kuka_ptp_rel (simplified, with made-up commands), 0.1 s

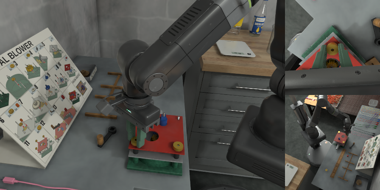R joints -54 37 95 0 48 -25, 378 329 103, 0 0 -100, 98 -19 0, 24. Torso joints 472. Base. Camera 145 662 514, 46 -70 -55, -82 -57 3

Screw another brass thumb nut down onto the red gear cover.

PTP_REL {A1 -0.01, A2 0.01, A3 0.00, A4 -0.02, A5 0.00, A6 11.93}
GRIP(0.0)
